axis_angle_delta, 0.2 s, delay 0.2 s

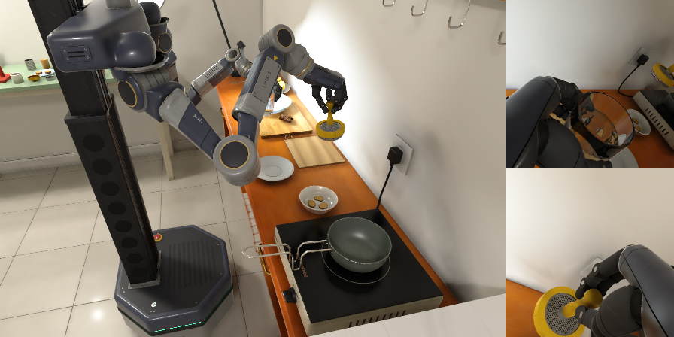R 553 -231 299, 20 -1 -98, 96 -18 20, 4, tips 15 35 124, 24 54 125, 6 53 125, -11 43 56, -22 42 51. L 452 111 208, -17 -90 -41, -98 19 0, 61, tips 14 -9 124, 21 -85 125, 3 -86 125, -13 -85 122, -27 -81 109. Base. Camera 195 -991 688, 15 80 -58, 98 -20 -2

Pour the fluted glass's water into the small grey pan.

right position: 0.0 0.0 0.1; gripper: 0.0; thumb: 0.1 1.7 -0.6; index: -0.3 -1.0 -0.4; middle: 0.0 -0.8 -0.4; ring: 0.1 0.0 0.0; little: 0.1 0.0 0.0
left position: 0.2 0.2 0.3; rotation: -0.57 -0.52 0.64 0.3; gripper: 4.7; thumb: 0.3 -3.6 -0.7; index: 0.0 2.1 -0.2; middle: 0.1 1.1 -0.1; ring: 0.0 0.4 0.0; little: 0.0 0.0 0.0
base: 0.0 0.0 0.0
